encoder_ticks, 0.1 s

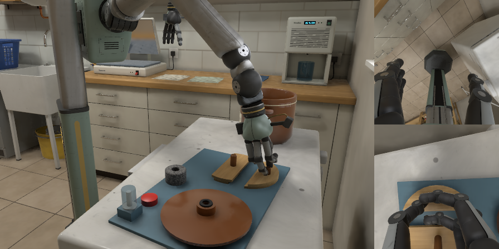R joints -8 110 -53 82 -20 12 -123, 297 -807 895, 17 -25 -95, -82 -57 0, 31, tips 0 -25 145, 23 -18 118, 0 25 146, -23 -18 118. L joints 136 22 -107 119 -69 38 -82, 407 59 1178, 0 0 -100, 0 -100 0, 126, tips 0 76 145, 23 -74 147, 0 -74 147, -23 -74 147. Torso joints 784. Base. Camera -224 -1373 1269, 42 85 -32, 90 -44 0
1956,3298,1449,2978,1822,2185,649,31,0,-25,145,23,-18,118,0,25,146,-23,-18,118,3598,2301,829,3407,1259,2476,1112,126,0,76,145,23,-74,147,0,-74,147,-23,-74,147,784,0,0,2048

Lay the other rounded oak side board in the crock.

1953,3291,1455,2973,1821,2181,646,31,0,-25,145,23,-18,117,0,24,146,-23,-18,117,3598,2301,829,3407,1259,2476,1111,126,0,76,145,23,-74,147,0,-74,147,-23,-74,147,784,0,0,2048
